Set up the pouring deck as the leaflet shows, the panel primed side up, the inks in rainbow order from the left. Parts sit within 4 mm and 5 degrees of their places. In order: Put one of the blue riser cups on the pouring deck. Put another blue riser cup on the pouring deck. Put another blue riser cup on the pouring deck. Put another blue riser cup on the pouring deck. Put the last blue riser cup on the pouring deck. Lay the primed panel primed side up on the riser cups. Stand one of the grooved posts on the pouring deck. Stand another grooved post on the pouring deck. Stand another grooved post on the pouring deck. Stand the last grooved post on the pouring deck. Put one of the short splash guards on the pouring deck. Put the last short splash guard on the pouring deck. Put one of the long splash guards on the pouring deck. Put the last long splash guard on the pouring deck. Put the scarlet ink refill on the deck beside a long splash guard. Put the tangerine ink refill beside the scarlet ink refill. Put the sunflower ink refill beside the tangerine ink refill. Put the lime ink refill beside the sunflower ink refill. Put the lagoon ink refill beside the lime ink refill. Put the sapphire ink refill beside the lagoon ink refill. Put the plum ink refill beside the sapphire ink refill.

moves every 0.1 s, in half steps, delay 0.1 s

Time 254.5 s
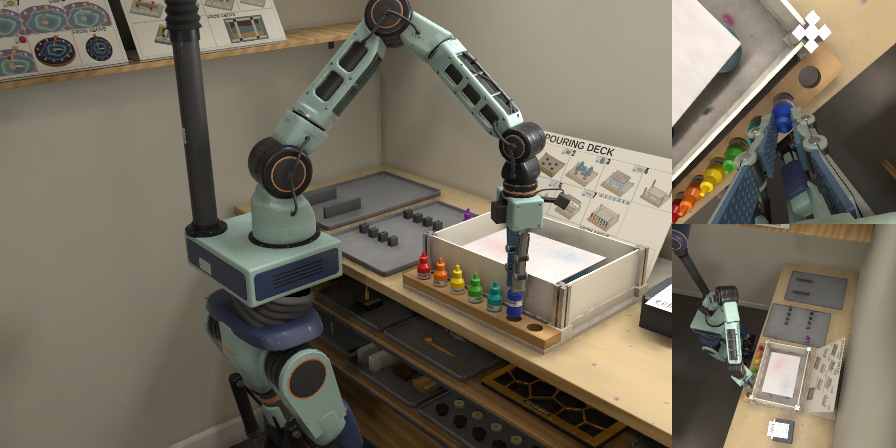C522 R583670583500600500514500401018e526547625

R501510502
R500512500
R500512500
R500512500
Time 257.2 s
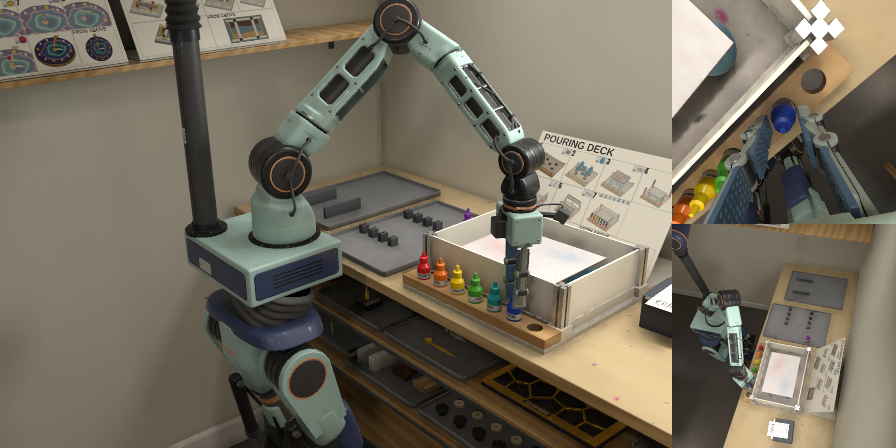C522 R583678584500600500514500401032e530551624

R499444506
R493430528
R485434553
R478456578
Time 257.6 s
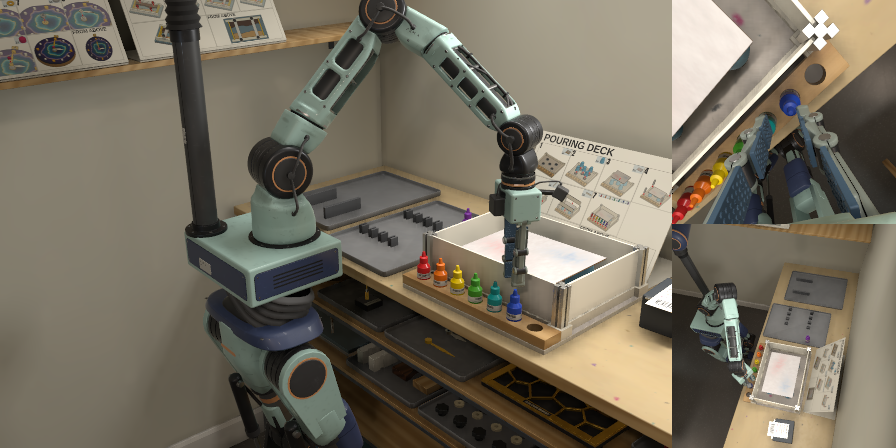C522 R582665588501600500514500401032e523545626

R474476596
R471490603e451484541
R471496603
R472500605
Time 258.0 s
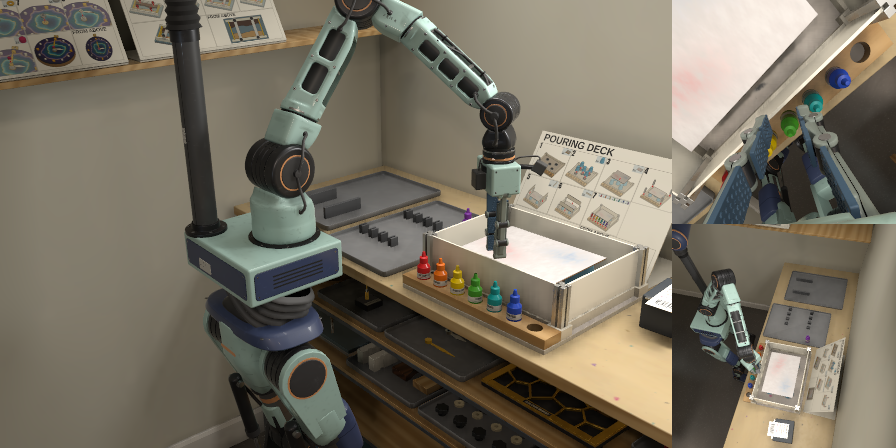C522 R577660608501600500514500401032e511539633

R477500604
R479500607501502502500
R482500605
R489502607e478510541
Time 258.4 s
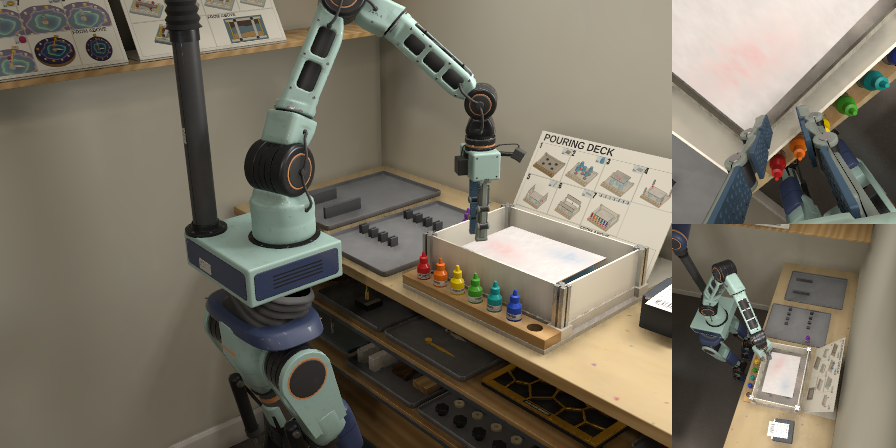C522 R572660631500600500513500401032e502538640

R494502606e483514545
R499500607e488518541
R504500606e494522542
R508500606
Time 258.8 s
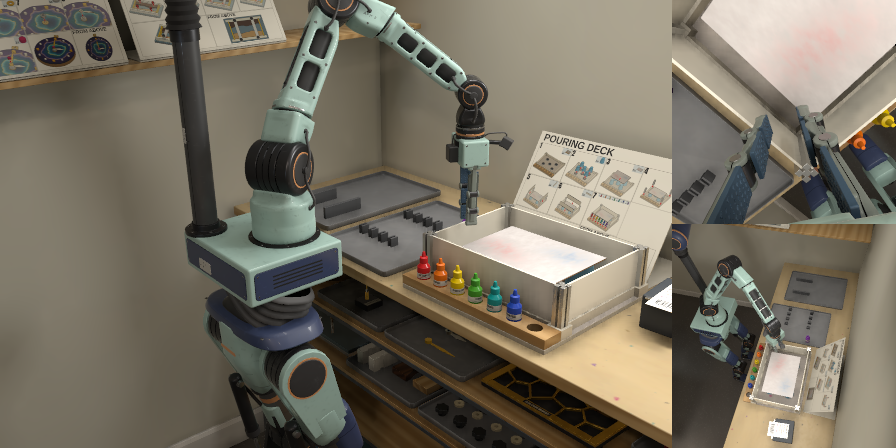C522 R571660654500600499513499401032e498540649

R514500607
R518502606
R521504606
R522506601502502499500
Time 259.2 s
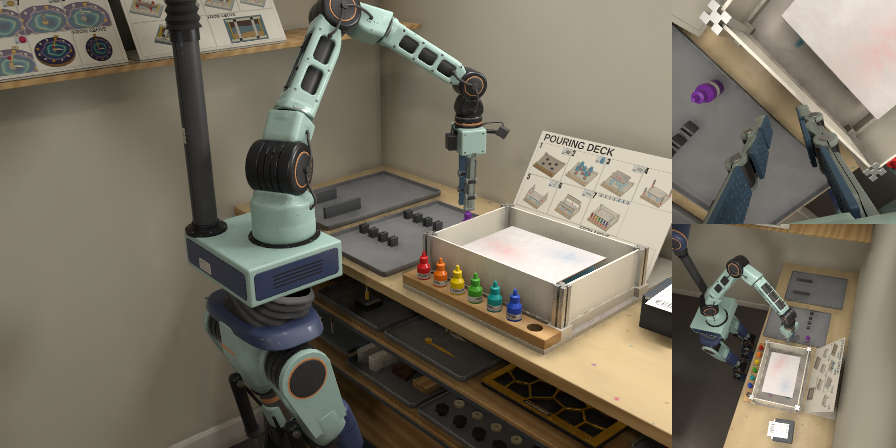C522 R574660677500600499513499401032e498547659

R522510601
R522520598
R519530587e524560542
R513540555
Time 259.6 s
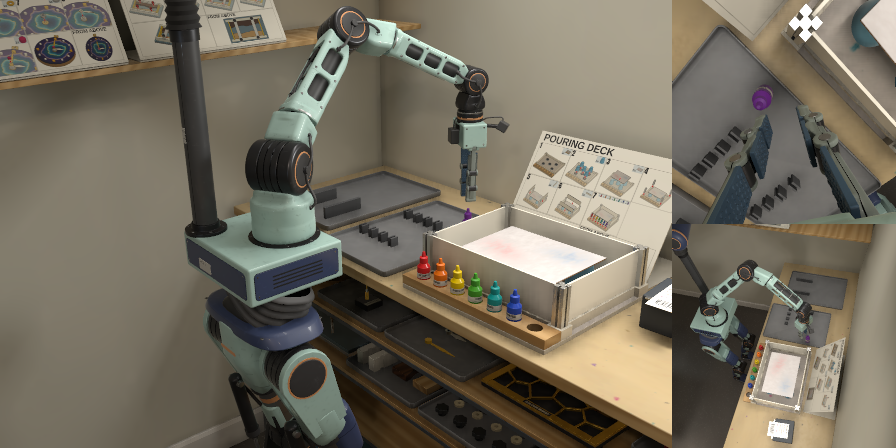C522 R579664699500600499512499401032e503558669

R506540528
R504524505
R502506499503500500500
R500500500
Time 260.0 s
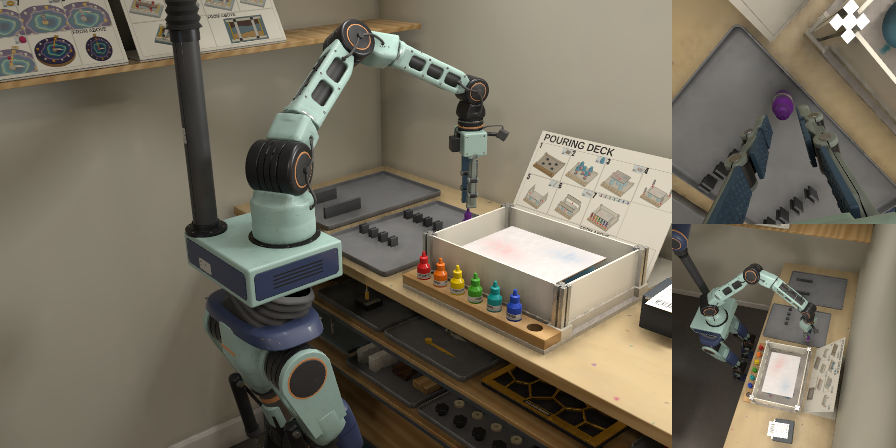C522 R580670705500600499512499401032e505566673

hold
R500506500
R498520501
R498536501
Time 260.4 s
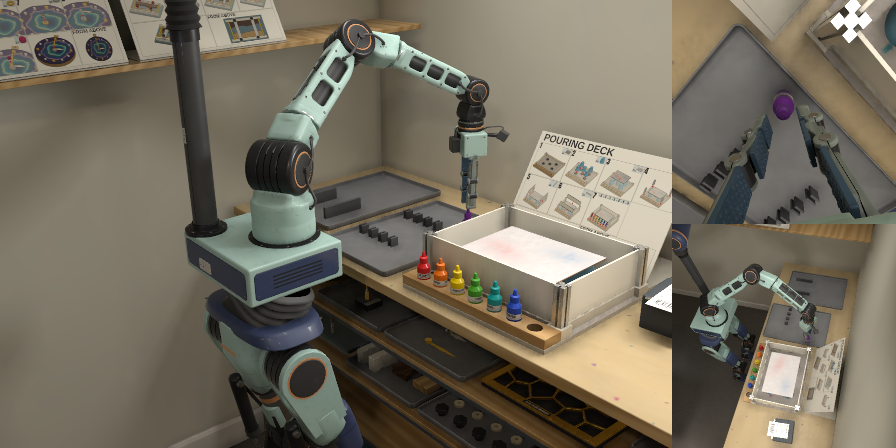C522 R580671705500600500512500401032e506566673

R500540500
R500534500
R500520500
hold
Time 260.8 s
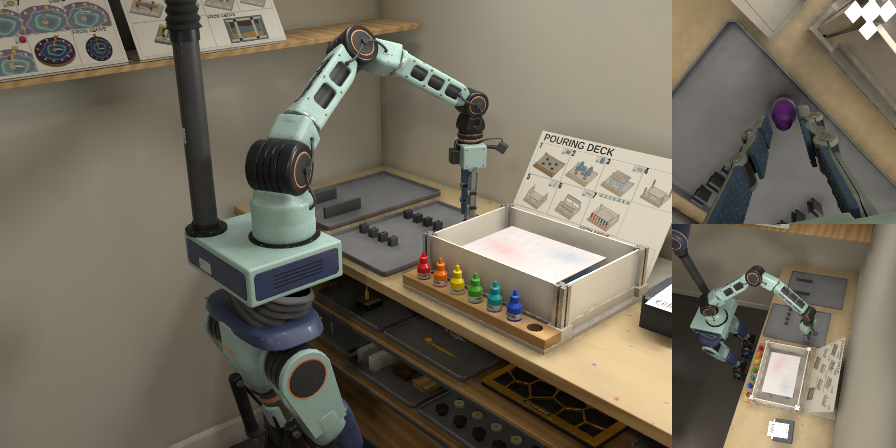C522 R580679705500600500512500401032e507569675

hold
R500498500500500500478
hold
hold
hold
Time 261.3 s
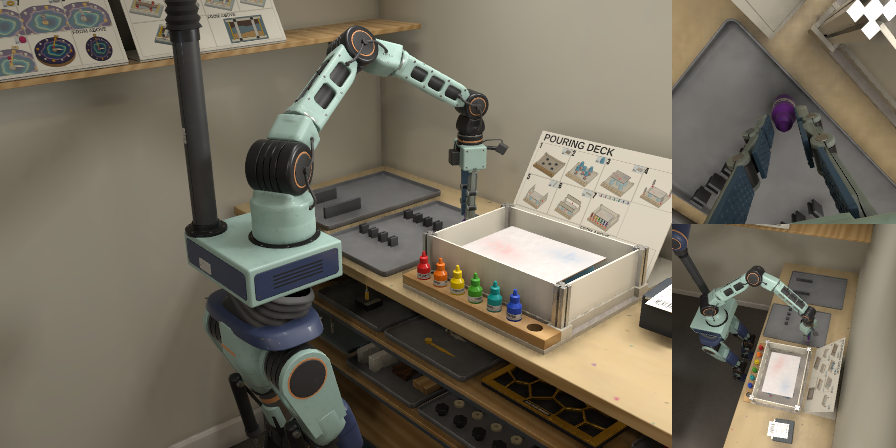C522 R580679705500600500512500401023e507570675

hold
hold
hold
R500480500
R500452500
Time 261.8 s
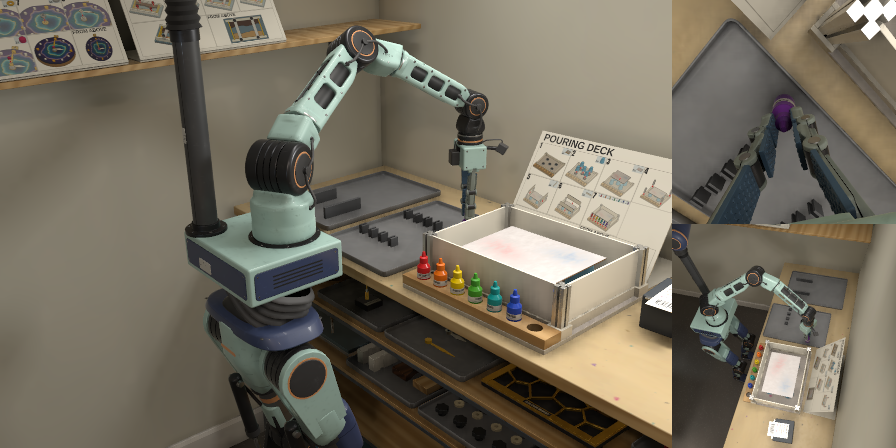C522 R580679705500600500512500401018e507570675

R496422495
R495404489e476456481
R490402470
R483408453
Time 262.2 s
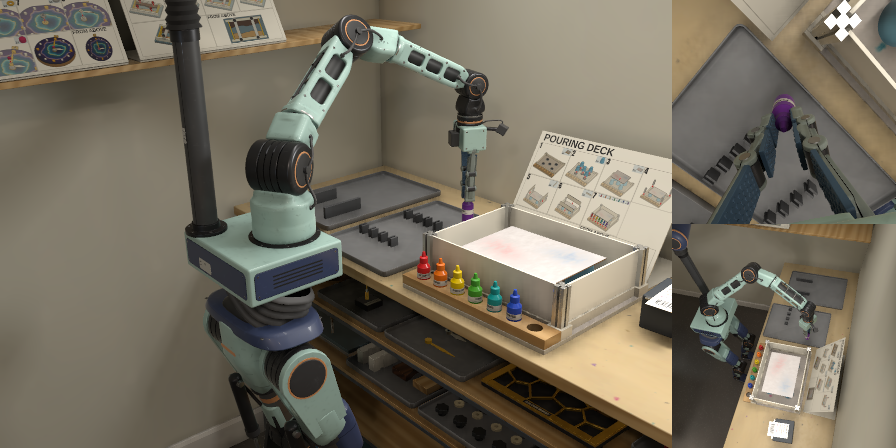C522 R579664704500600501512501401018e504562671

R478422432
R472440419
R467460408
R465474402
